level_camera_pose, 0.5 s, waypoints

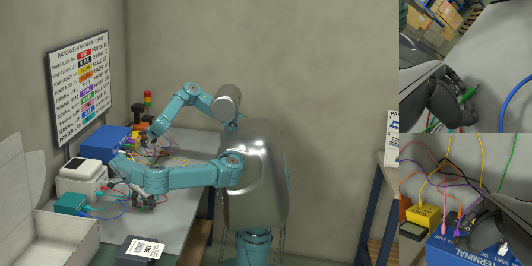R -252 821 1826, -69 14 71, 14 99 -6, 13, tips 15 27 124, 15 66 126, 6 43 74. L -192 975 1437, 3 100 6, -96 1 29, 13, tips 17 -27 107, 18 -67 108, 7 -43 74. Base. Camera 974, 2 40 92, 100 -4 0
R437705707431514571514599494013t500500500i500500500m500500500 L452744609503600506404501529013t500500500i500500500m500500500 B500500500

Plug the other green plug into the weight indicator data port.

Rm500501500 L452744609503600506404501529005t500495500i500505500
